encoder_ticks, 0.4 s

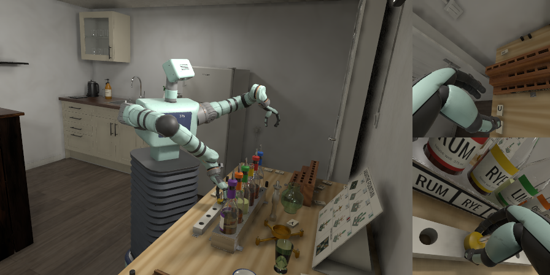R joints 101 16 -109 97 -153 78 -81, 450 58 862, 0 0 -100, 100 0 0, 26, tips 13 19 104, 17 59 105, 3 58 105. L joints -31 100 61 124 131 -143 149, 328 479 1161, 0 0 -100, -37 -93 0, 44, tips 13 -11 105, 18 -68 105, 3 -68 106. Torso joints 268. Base. Camera 1314 -672 1448, -78 57 -25, 57 82 6
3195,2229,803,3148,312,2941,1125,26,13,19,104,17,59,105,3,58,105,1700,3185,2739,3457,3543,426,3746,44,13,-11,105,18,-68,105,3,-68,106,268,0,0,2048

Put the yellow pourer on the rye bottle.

3221,2245,815,3169,333,2948,1114,10,16,48,94,17,39,99,4,47,101,1700,3185,2739,3458,3543,426,3747,45,13,-11,105,18,-68,105,3,-68,106,268,0,0,2048
